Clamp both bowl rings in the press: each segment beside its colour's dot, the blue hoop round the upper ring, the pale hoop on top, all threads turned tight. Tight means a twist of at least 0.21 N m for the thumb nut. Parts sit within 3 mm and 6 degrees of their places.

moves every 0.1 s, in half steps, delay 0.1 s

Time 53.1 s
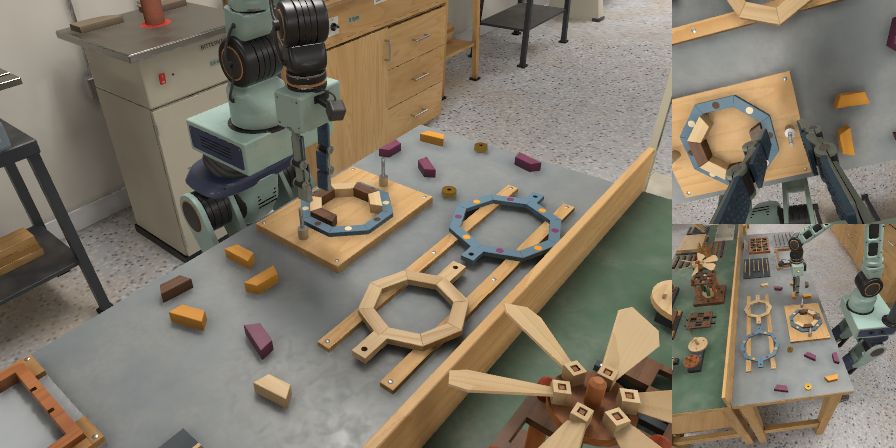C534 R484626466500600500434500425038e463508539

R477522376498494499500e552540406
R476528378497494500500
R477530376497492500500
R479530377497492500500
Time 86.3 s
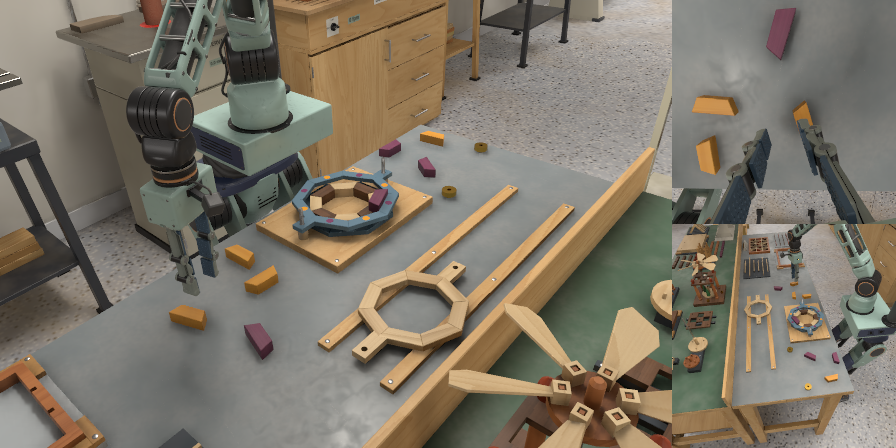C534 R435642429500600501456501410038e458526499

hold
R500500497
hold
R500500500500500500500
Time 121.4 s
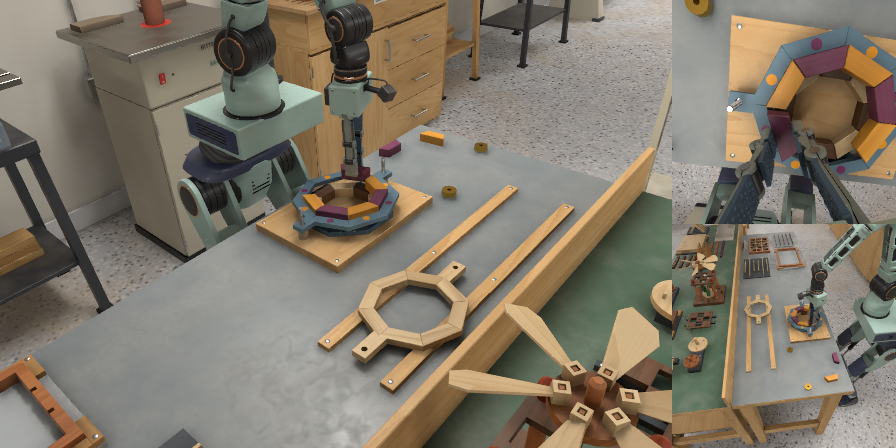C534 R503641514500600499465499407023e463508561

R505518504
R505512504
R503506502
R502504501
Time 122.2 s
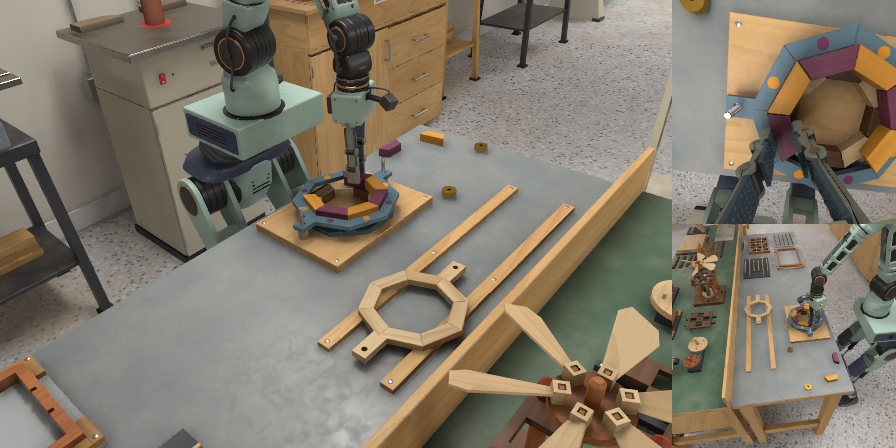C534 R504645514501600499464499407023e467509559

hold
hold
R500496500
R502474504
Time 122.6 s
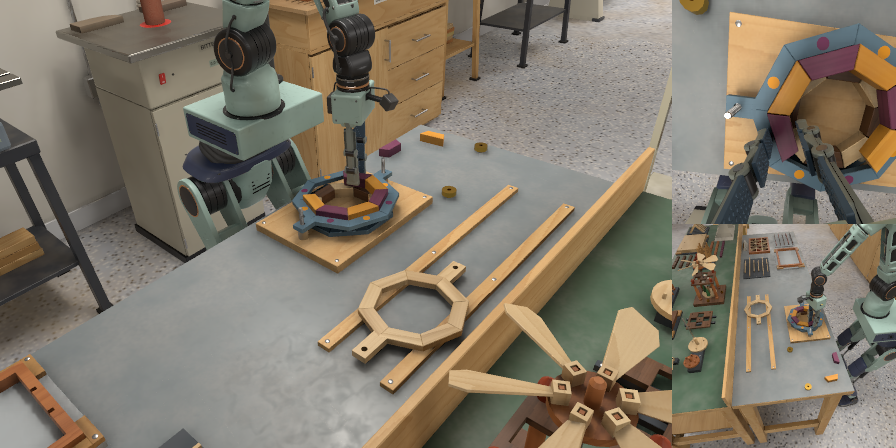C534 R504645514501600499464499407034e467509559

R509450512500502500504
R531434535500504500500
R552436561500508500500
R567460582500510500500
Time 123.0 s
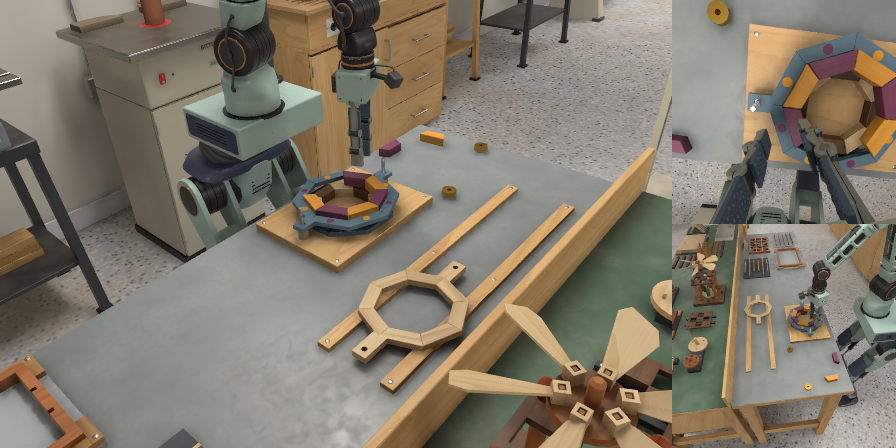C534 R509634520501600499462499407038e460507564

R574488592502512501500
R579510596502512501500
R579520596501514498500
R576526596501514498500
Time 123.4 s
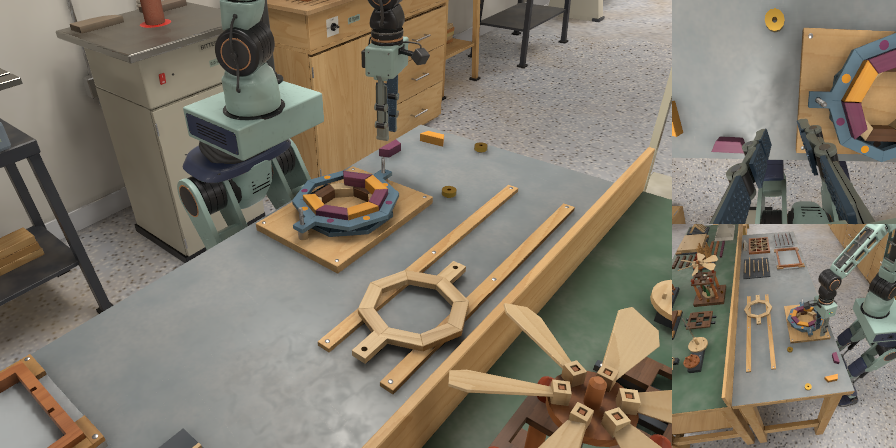C534 R524632539500600499454499411038e461507568

R577526594503514500500e561514515
R577528594503514500500e566518522
R576528596501512498500
R574528592501510498500
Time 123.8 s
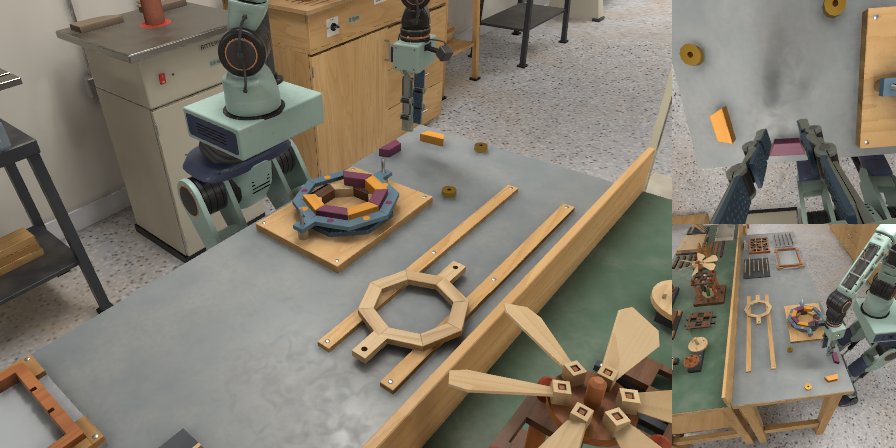C534 R541638560499600499445499417038e474510571

R570528587501510498500
R558526570
R539520549502504497500
R519510521
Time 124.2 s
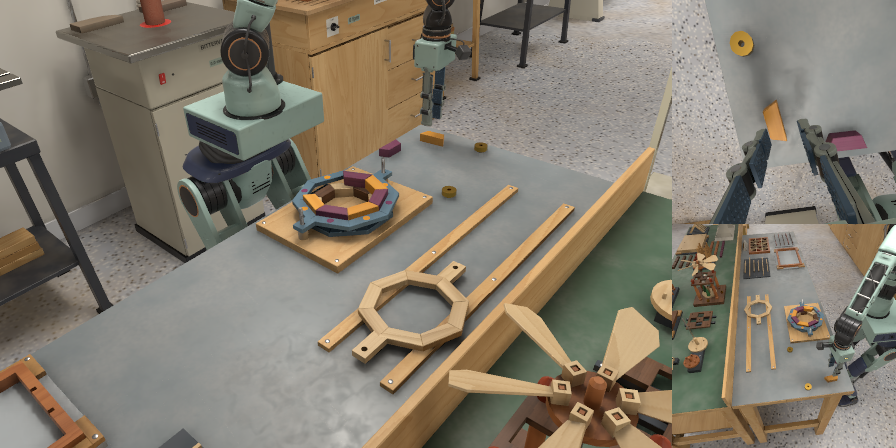C534 R554643577499600499440499420038e487516577

R505504506
hold
hold
hold
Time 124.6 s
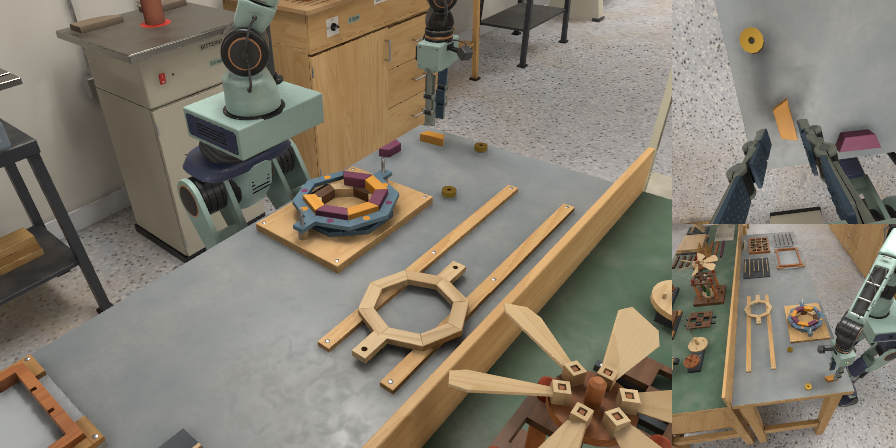C534 R556644579500600500440500420038e489517578

hold
R500524497
R500546497
R500552497499500502500
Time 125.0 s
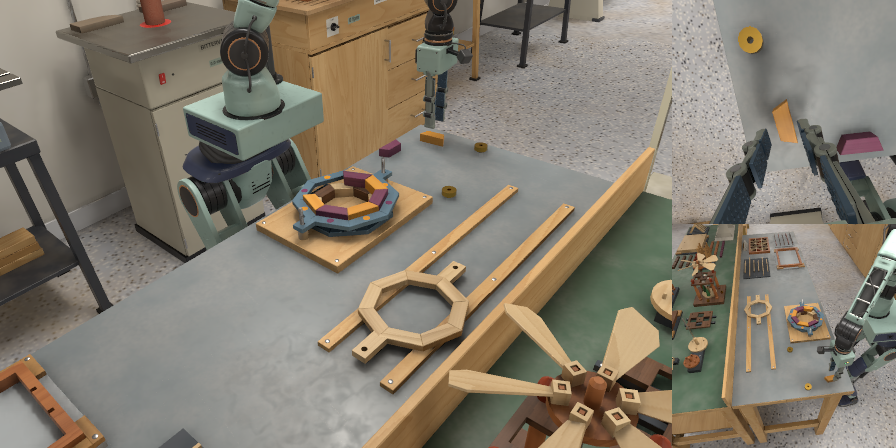C534 R556647579500600500440500420038e490518578

R498542499
R498524499
R500510500
hold
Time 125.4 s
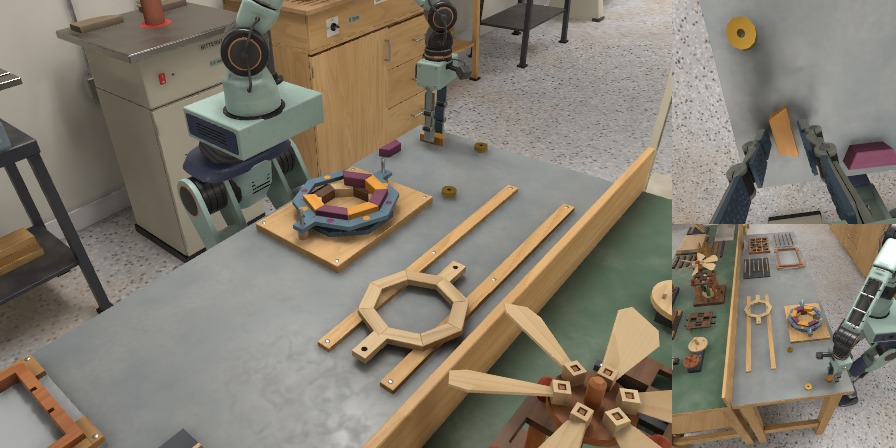C534 R556655578500600500440499420038e496521578

R500498500500500500474
R500498500
hold
hold
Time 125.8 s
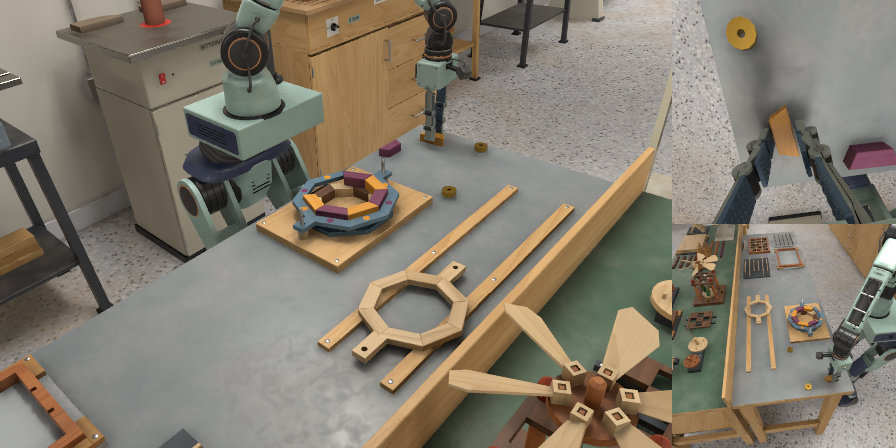C534 R556655578500600500440500420024e496521578

hold
hold
hold
hold
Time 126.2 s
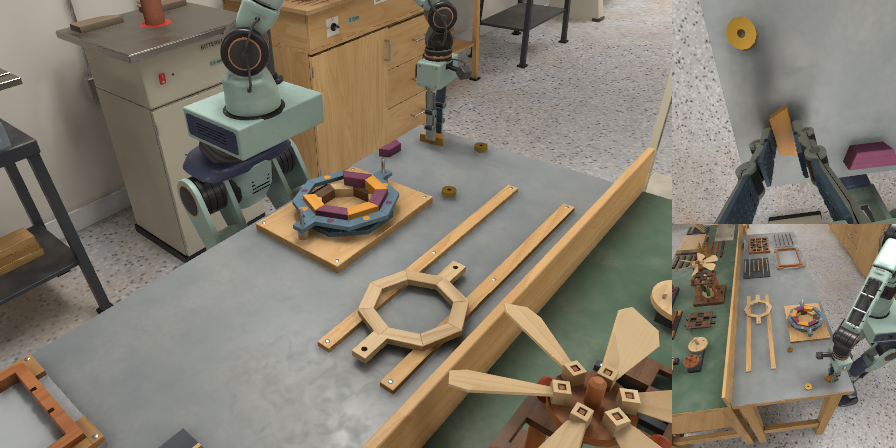C534 R556655578500600500440500420023e496521578

R485484484500502500500
R466466465500510500500
R441460442501532498500
R424464424500554500500
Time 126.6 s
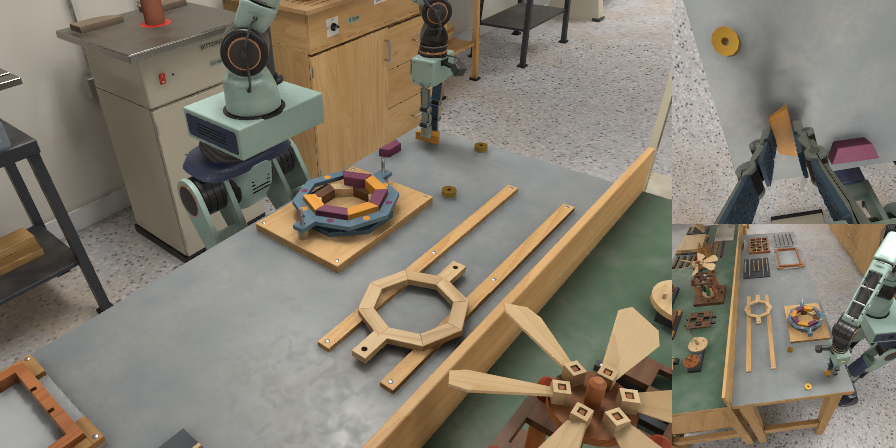C534 R551650573500600500435500424023e492518577

R413468413499574502500
R411472412500586503500
R411476412499594502500
R411478412499600502500
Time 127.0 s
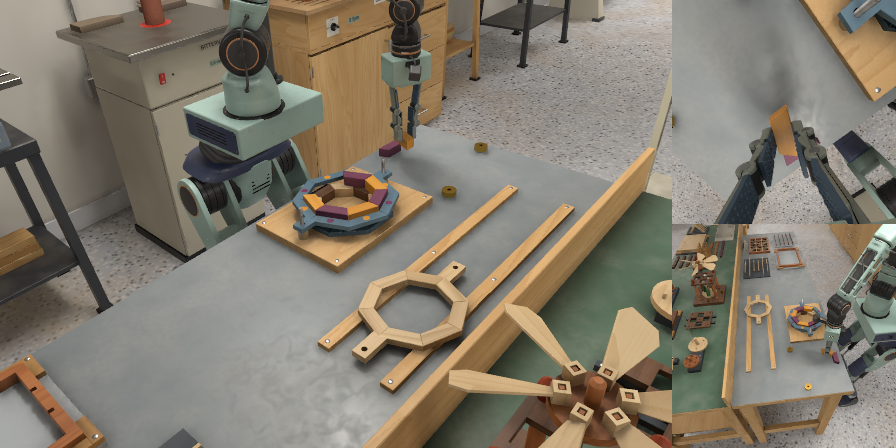C534 R532644555500600501404501472023e476511572

R413478413499602502500
R413478413499602502500
R411478412499598502500
R408480409499596502500
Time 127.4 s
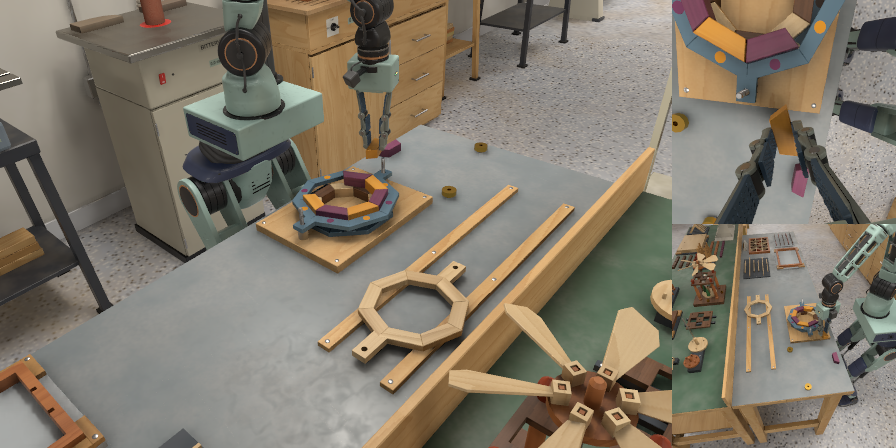C534 R513639536501600501411500545023e462507569

R411484409498586503500
R417492414498572503500
R434504431498550503500
R455514454498528503500
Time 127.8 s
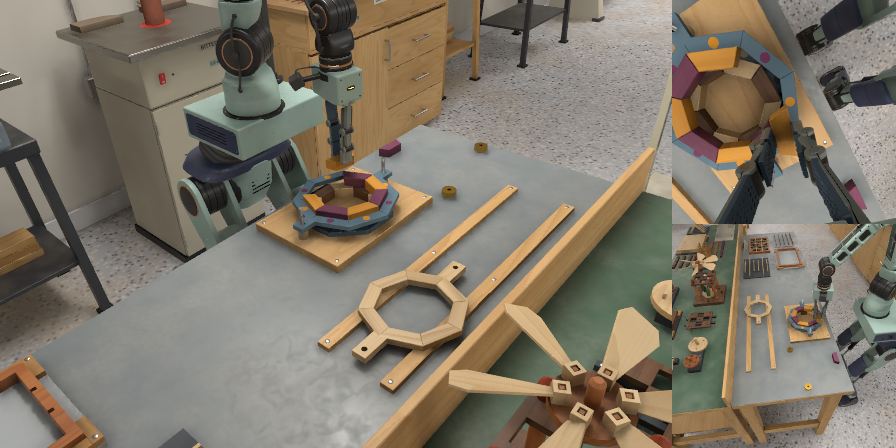C534 R495636518501600501451500587023e454506567

R478512476498512503500
hold
hold
hold
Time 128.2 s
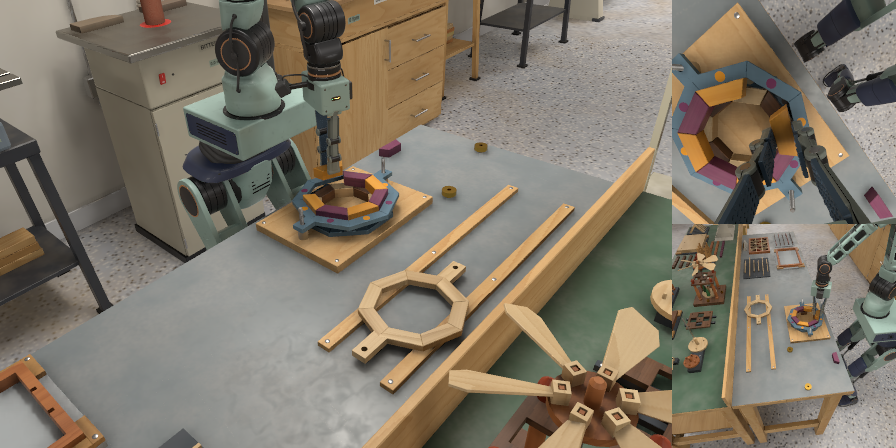C534 R491638513500600500459500591023e457507565

hold
hold
R501500498
hold
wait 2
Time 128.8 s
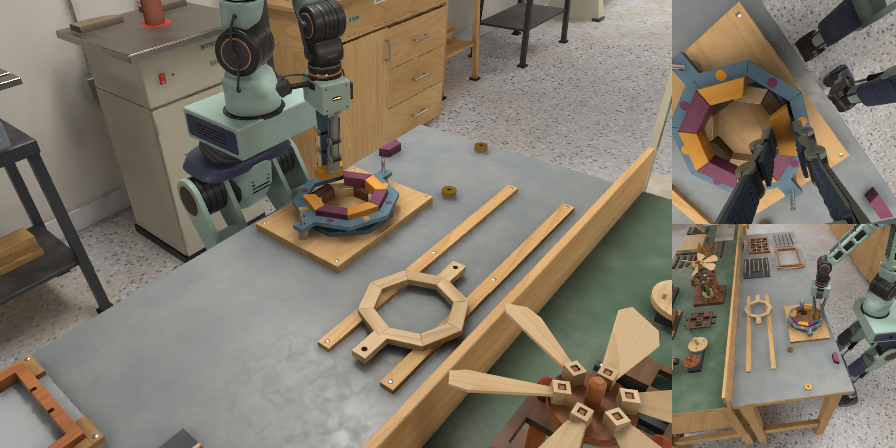C534 R491638513500600500459500591023e457507565

R500508500501502498500
R497516500
R497524500
R500526500500502500500
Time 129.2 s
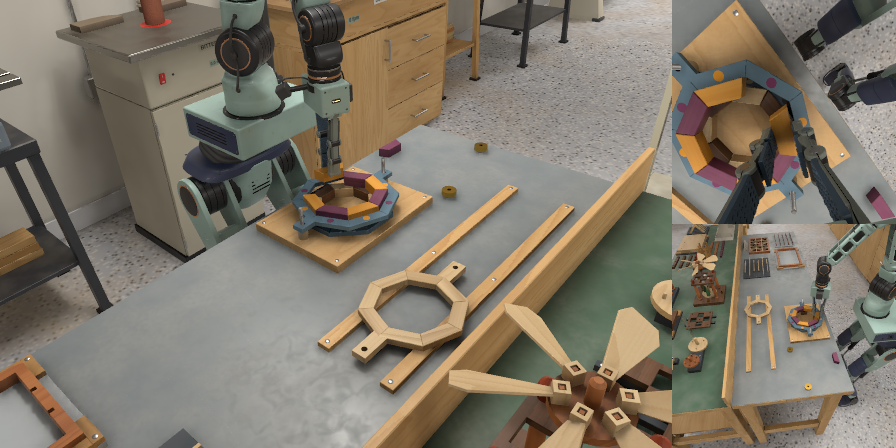C534 R491640513500600501459500591023e458507565

R502522504
R502514507
R501508506
R500506503
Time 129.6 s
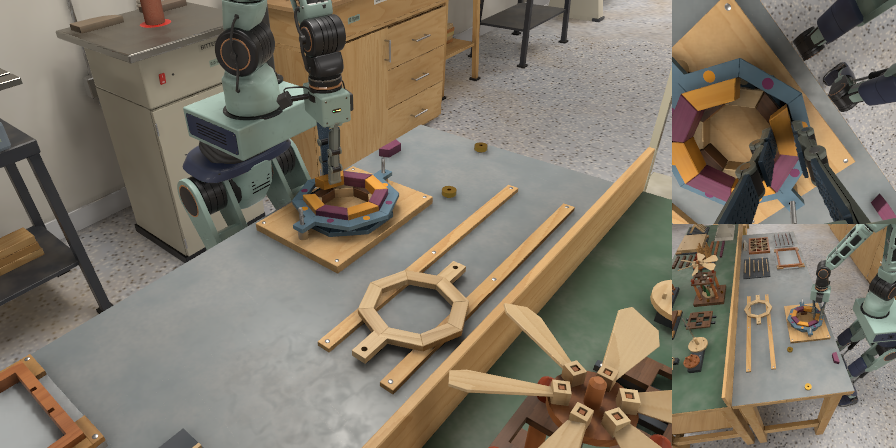C534 R491644514500600501460500592023e463508563

hold
hold
R500502500500500500511
hold
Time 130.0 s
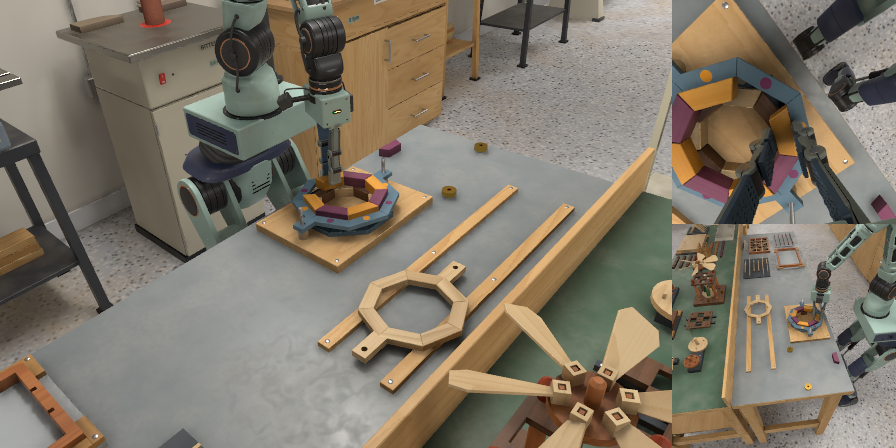C534 R491645514500600501460500592023e463508563

hold
hold
hold
hold
R502488504
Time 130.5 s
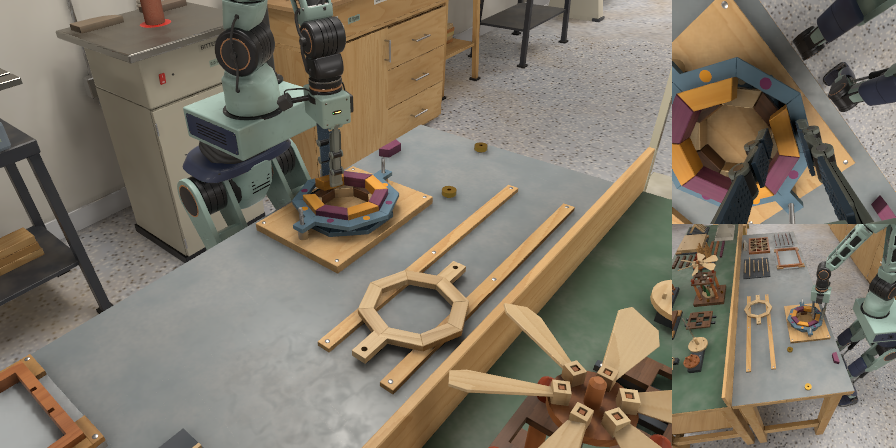C534 R491645514500600501460500592034e464508563

R507466508
R519450524500496500504
R536448552500490500500
R553462576500486500500
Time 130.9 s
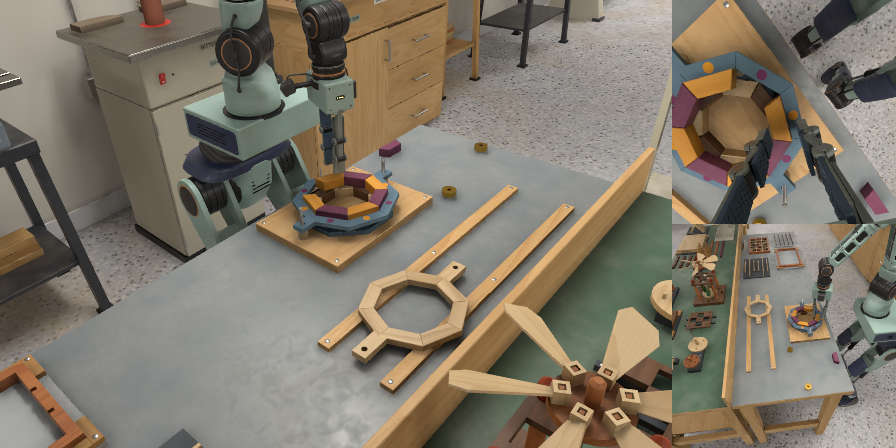C534 R494638518501600501458500591037e456507566

R562484588500482500500
R565504590500478500500
R565516593502478501500
R564522592503478500500
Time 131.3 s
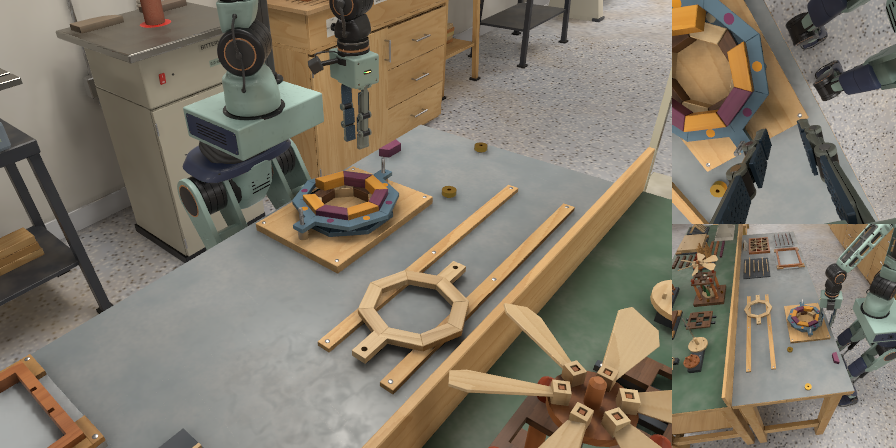C534 R507635537500600499446500584038e450506570

R564524592501478498500
R564526592501478498500
R563526586501482498500
R554524575501486498500
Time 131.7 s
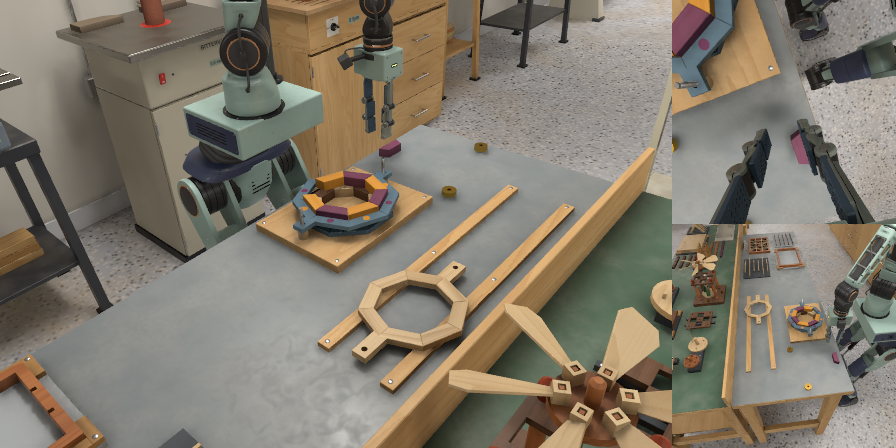C534 R521640557499600499433500574038e460507572

R541522555e545510521
R523516532504496498500
R510508513
hold
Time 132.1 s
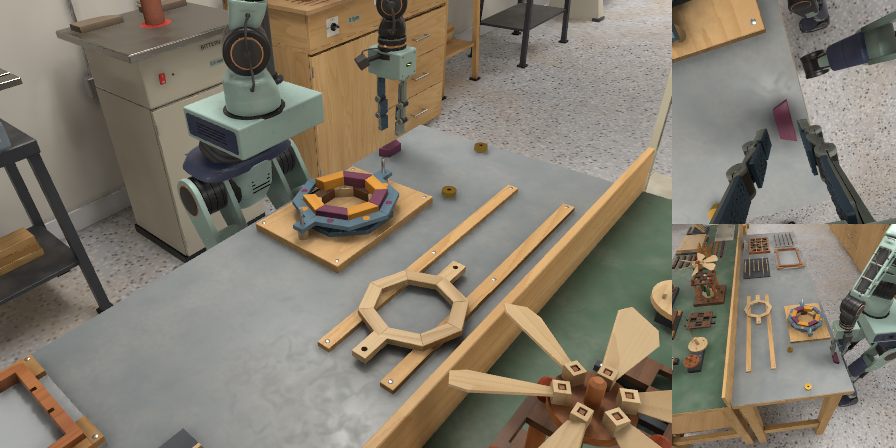C534 R528644567500600500429500570038e470509576

hold
R500500500500500500500
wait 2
R498524499
R498548499
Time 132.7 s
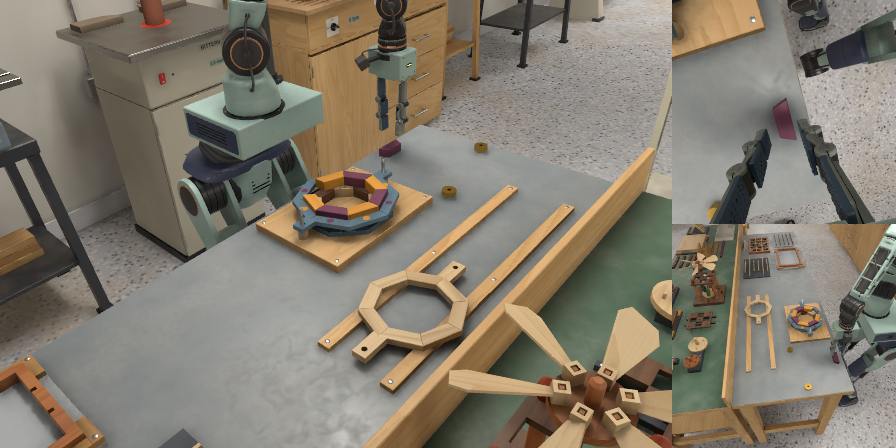C534 R528644567500600500429500570038e470509576

R498552499
R498544499
R498526499
hold
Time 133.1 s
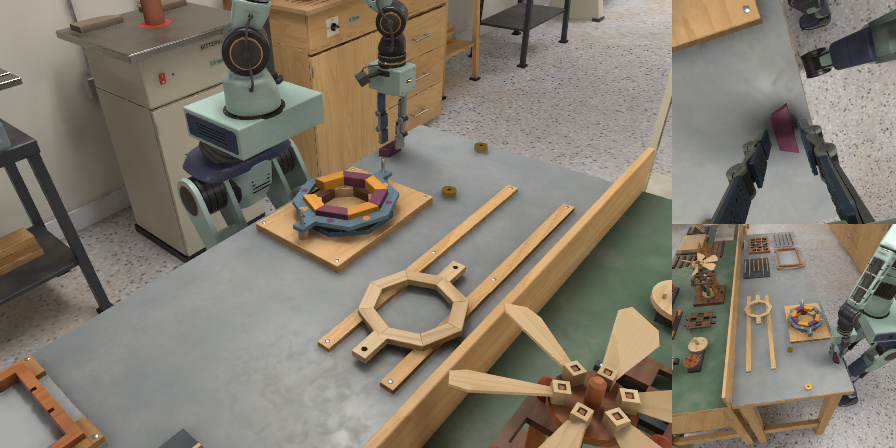C534 R528654567500600500429500570038e479512577

hold
R499498502498500499474
hold
R500500500
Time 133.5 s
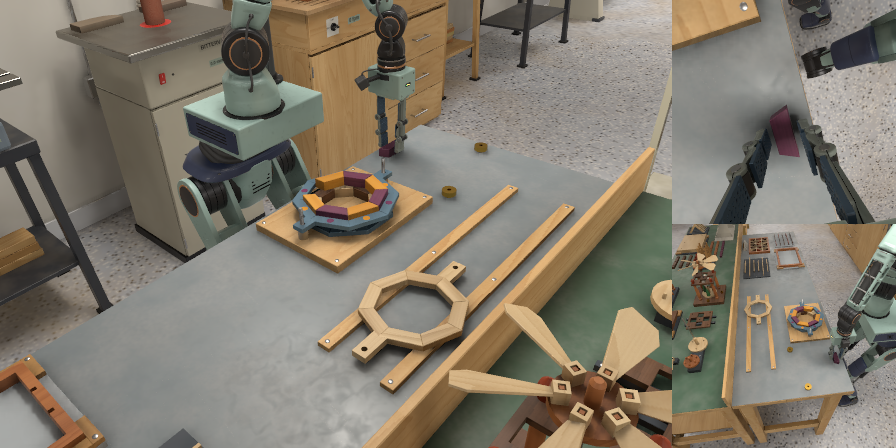C534 R528655567500600500429500570035e480512577

hold
hold
hold
hold
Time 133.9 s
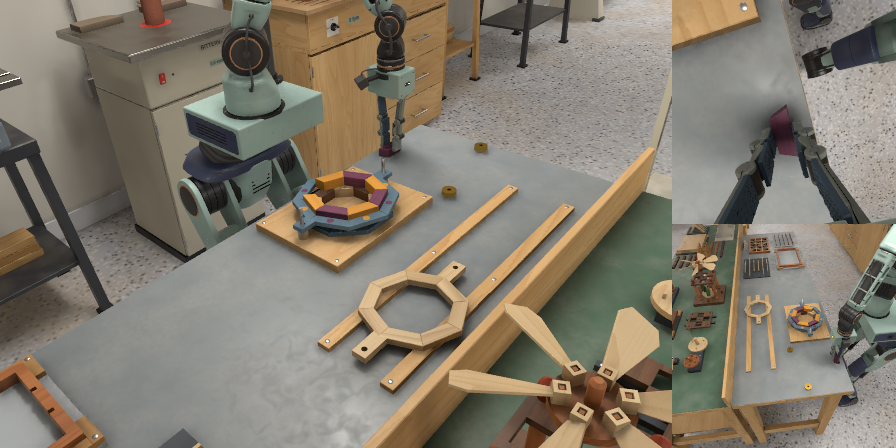C534 R528655567500600500429501570023e480512577

hold
R491484486
R480468470
R461456449502494501500
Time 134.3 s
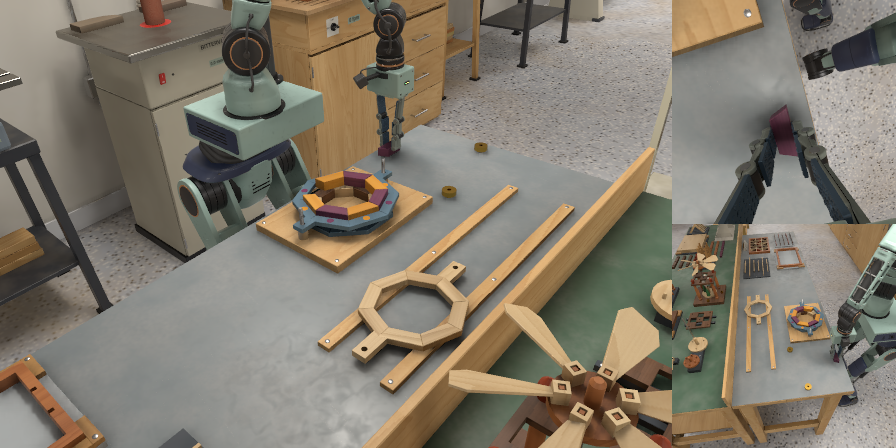C534 R527653565501600500429501570023e478512577

R445456430500488503500
R439460418499486502500
R437462414499484502500
R438466412499480502500
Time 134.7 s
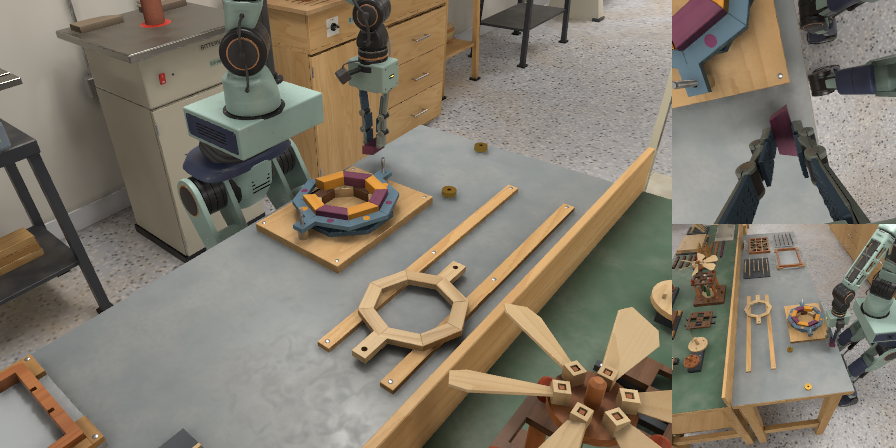C534 R515644549501600500423501564023e464507572

R439468408499478502500
R436468408499478502500
R434468411499480502500
R433470413499480502500
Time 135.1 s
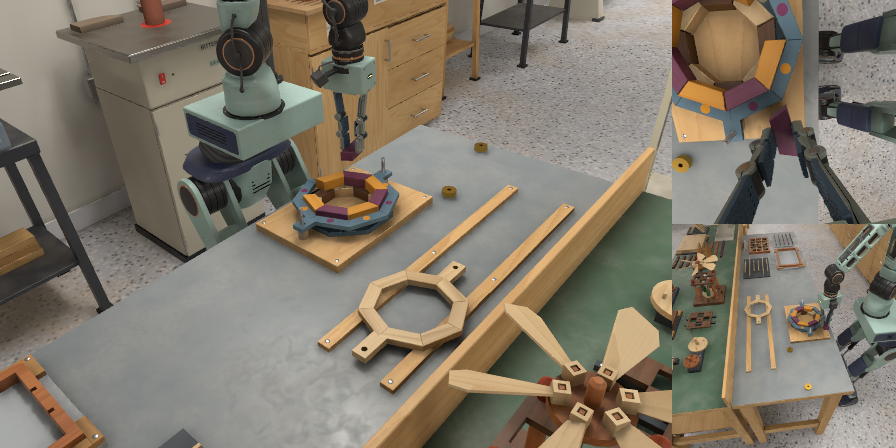C534 R501636530501600501414501551023e452506569

R433474413498480503500
R434484411498482503500
R437496416499486502500
R455514439499490502500
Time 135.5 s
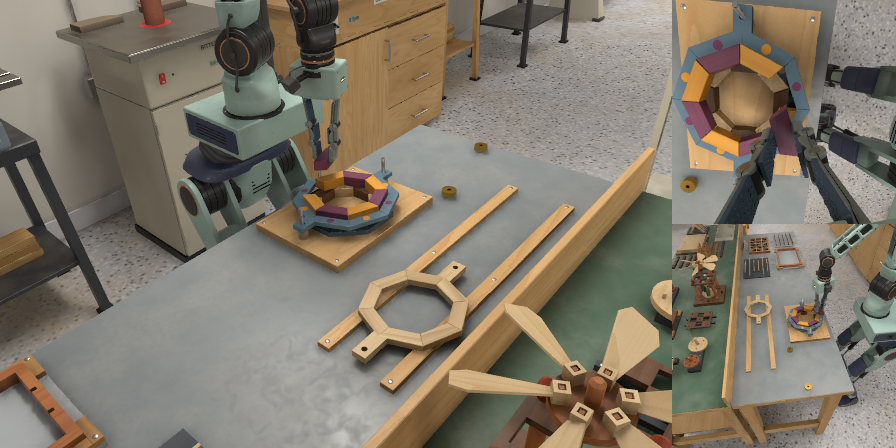C534 R487632512501600501408501539023e448506568

R475526464
R489520484498498503500
hold
R500500500
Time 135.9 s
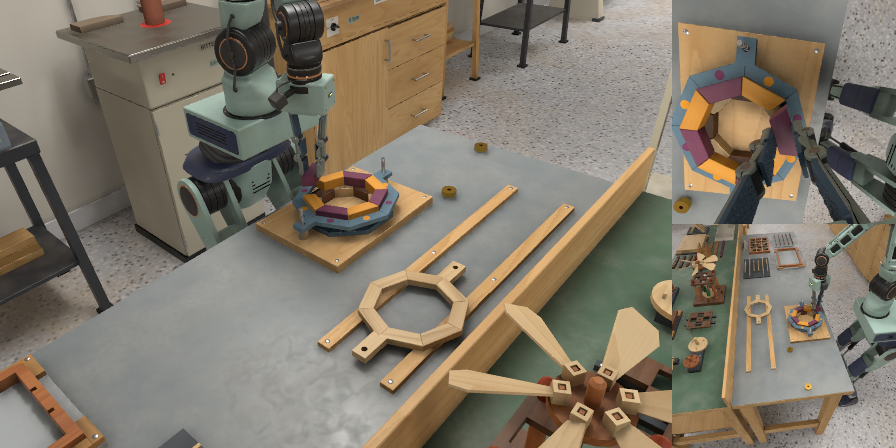C534 R482635505500600500407500536023e455507564

hold
R501502498
R501506498501500498500
R500512500
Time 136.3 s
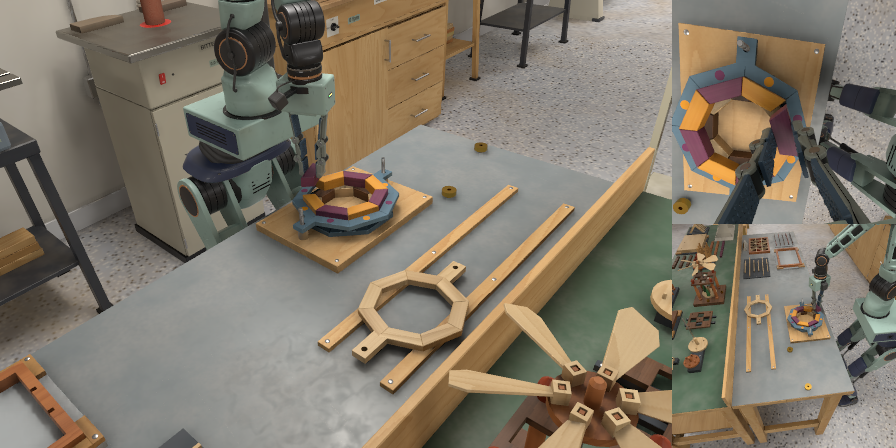C534 R482636504500600500407500536023e455507564

R500516500
R500516500
R500514500
R500514500
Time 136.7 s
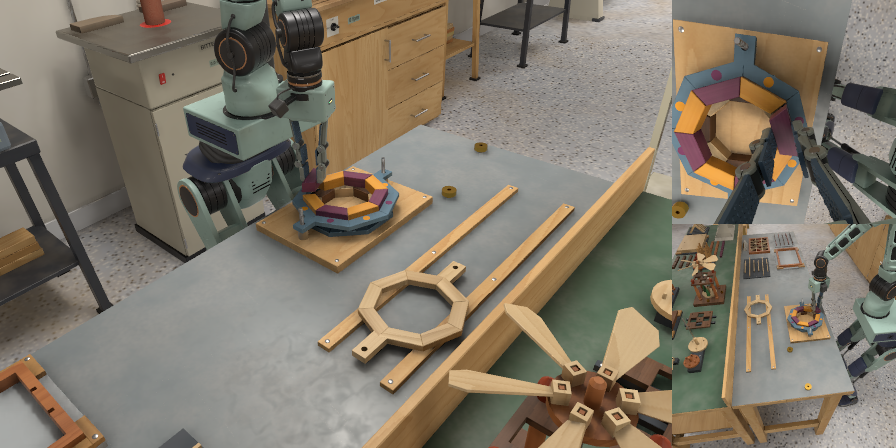C534 R482639504501600500407500536023e458507562

R503512500
R504512498
R503512500
R500512500e517504497
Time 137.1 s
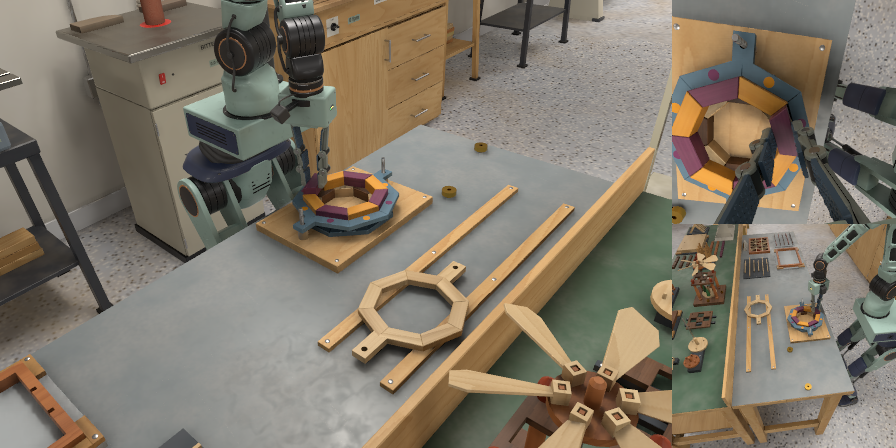C534 R482642504500600500407500536023e461508561

R500512500
R500512500
R500510500
R499508502
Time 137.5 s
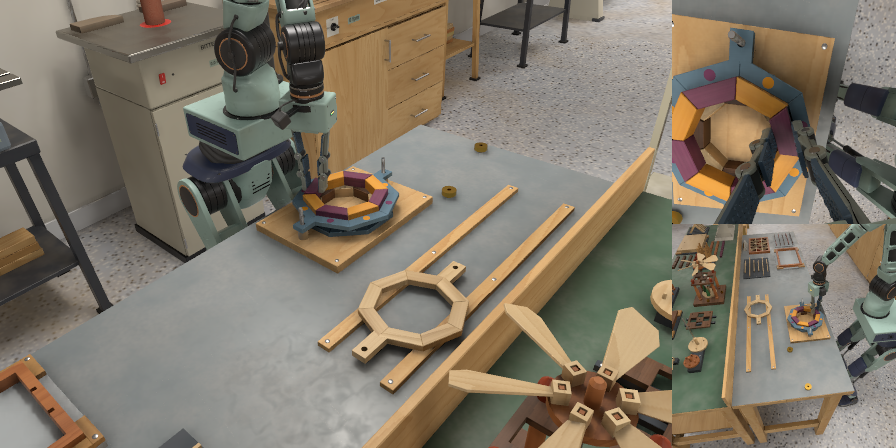C534 R482644504501600500407500536023e464509560

hold
hold
hold
R500502500500500500511
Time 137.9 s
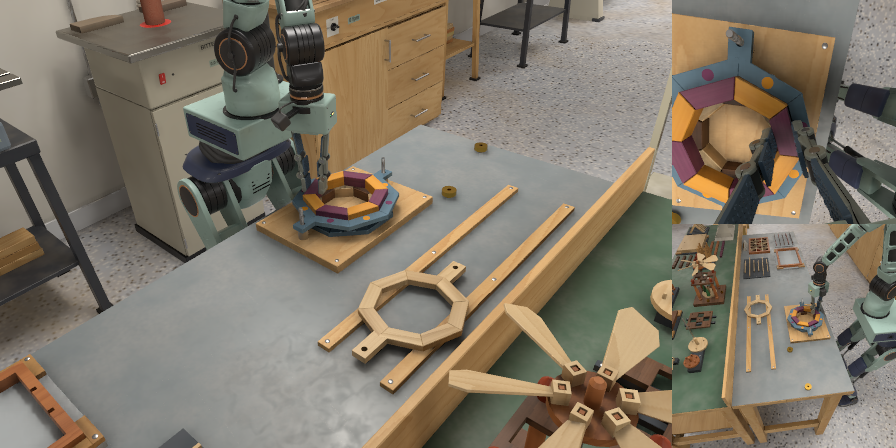C534 R482645504501600500407501536023e465509559

hold
hold
hold
R502486497500498500500
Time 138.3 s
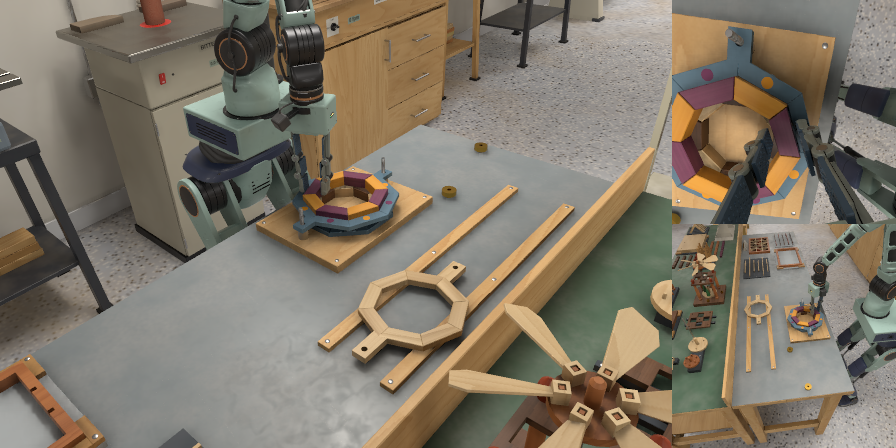C534 R482645504501600500407501536034e465509559

R506464492
R519448474500488500504
R538446446500470500500
R558460421502452501500
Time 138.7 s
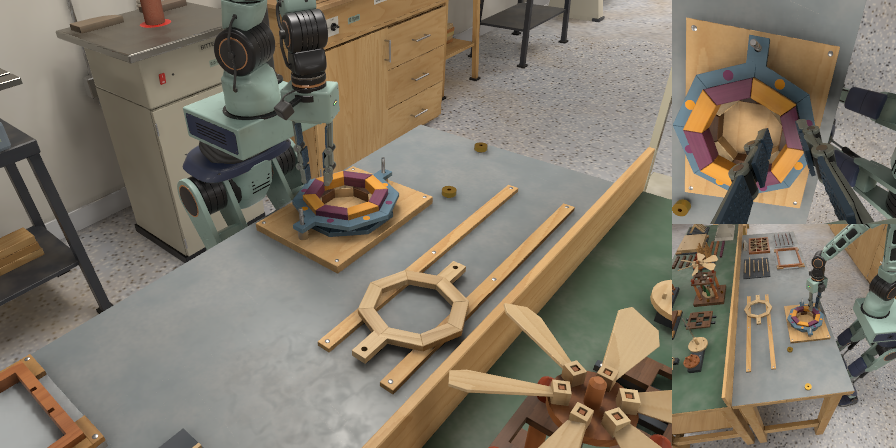C534 R485637500501600500404501529036e462508561

R567484410502440501500
R570504405500430500500
R569514404500424500500
R569518407500422500500
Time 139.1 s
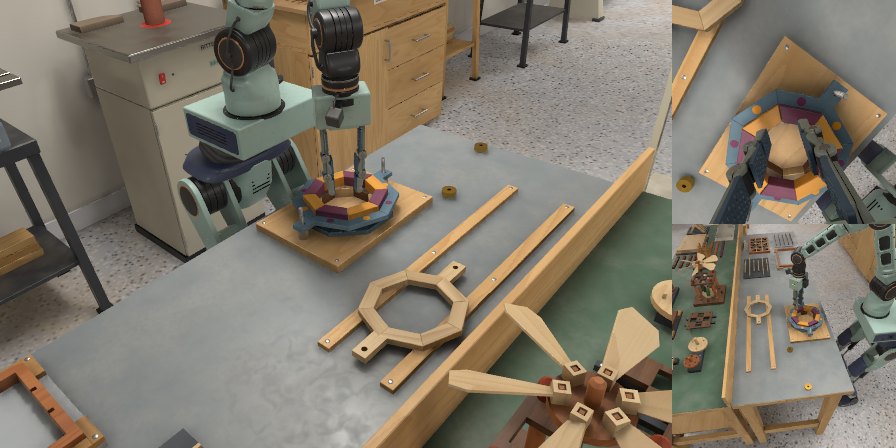C534 R499634481500600501402500482038e475514551

R570520405498420499500
R570522405498420499500
R570522405498424499500
R570524405500430497500
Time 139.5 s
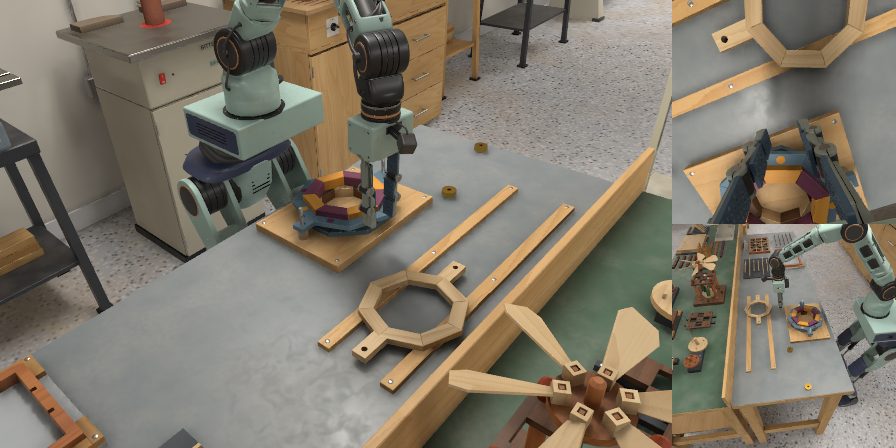C534 R515638461499600501428500430038e485525534

R565524409500440497500e531578428
R556522422498454499500
R544520443497472498500
R525514466497486498500
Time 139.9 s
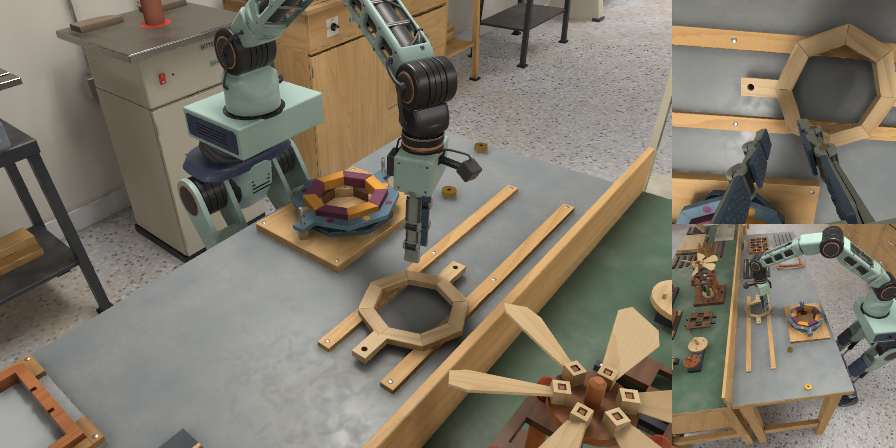C534 R528643443499600501461501408038e492542518

R509506484
hold
hold
hold
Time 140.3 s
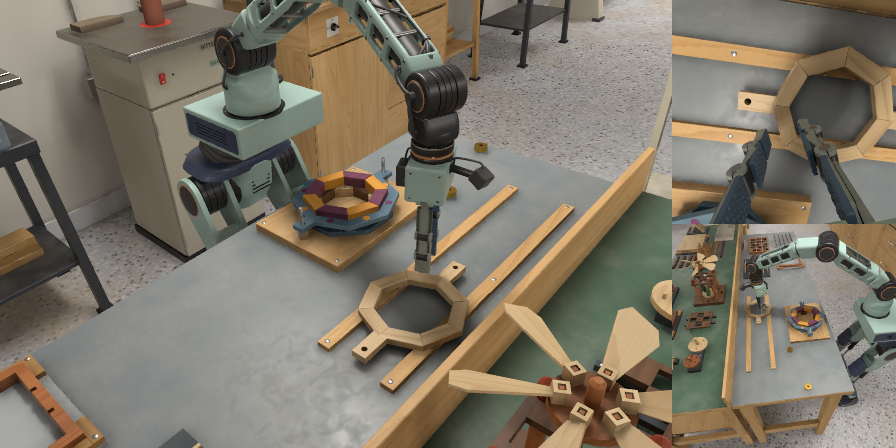C534 R530644440500600500465500406038e493547515

R498522499
R497544498
R497552498
R500544500
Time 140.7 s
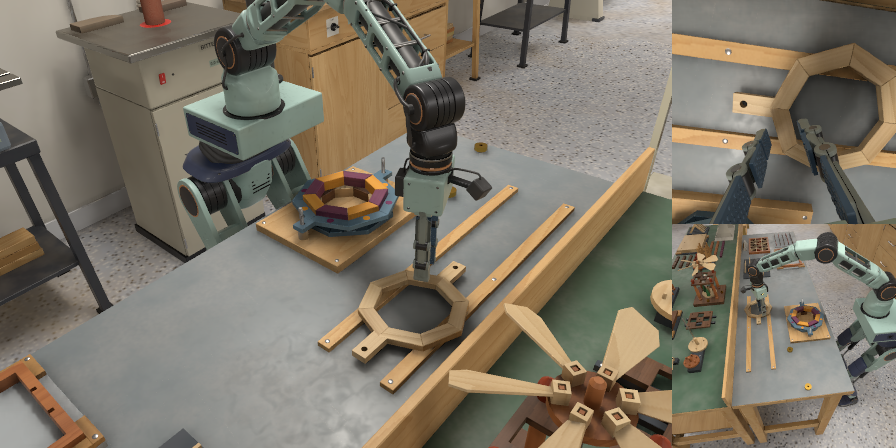C534 R529650440500600500465500407038e494549514

R500524500
R499510502
hold
R500500500498500499474
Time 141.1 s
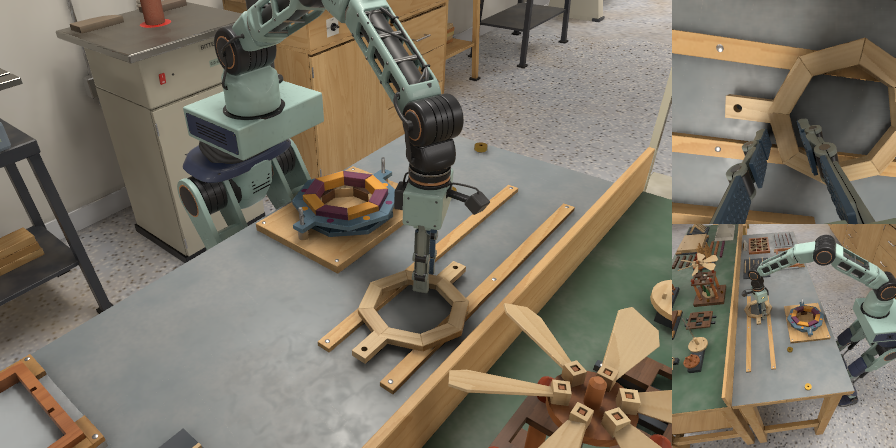C534 R529655440500600500464500407038e494551513

hold
hold
hold
hold
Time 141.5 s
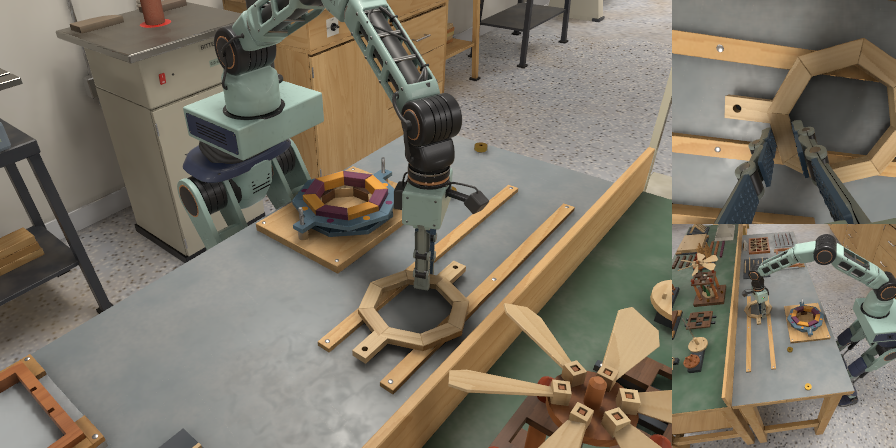C534 R529655440501600499464500407023e494551513

hold
hold
hold
R496476512
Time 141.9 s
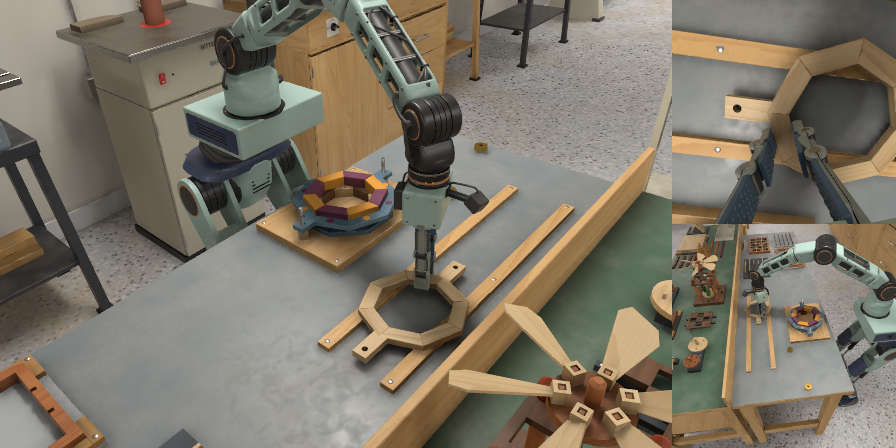C534 R529655440501600499464500407023e494551513

R491452528
R482436559
R473438584500500503500
R466444599
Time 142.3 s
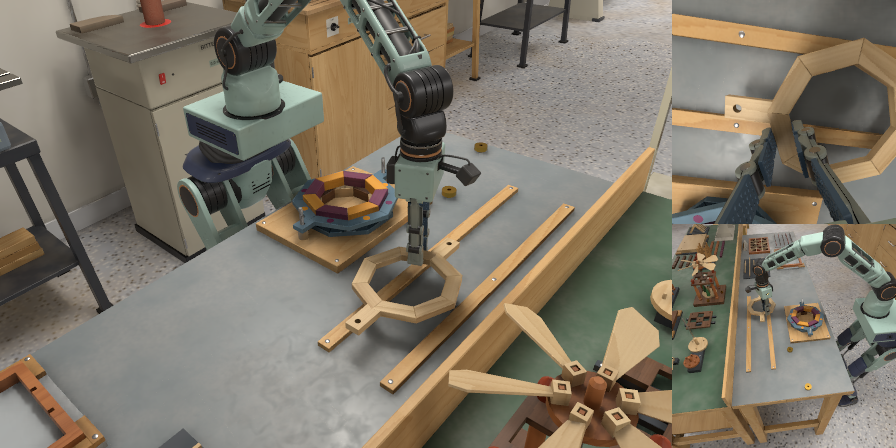C534 R527645449501600499464499407023e492541519

R464450605
R463454610
R464458613
R464460613
